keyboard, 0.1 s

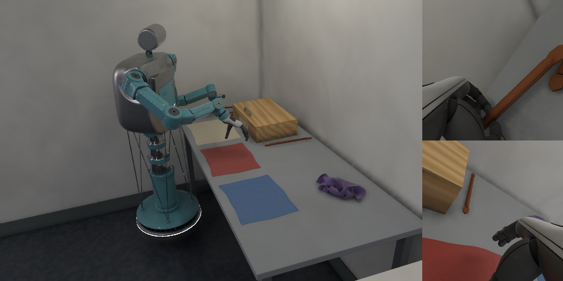R 71 864 1761, 0 100 0, 96 0 -28, 96, tips 15 -12 123, 21 106 124, 4 106 125. L -41 941 2393, 0 100 0, -6 0 -100, 3, tips 18 -34 106, 18 -60 107, 7 -44 64. Base. Camera 963, -4 44 90, 100 8 0

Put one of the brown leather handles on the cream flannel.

L> x3
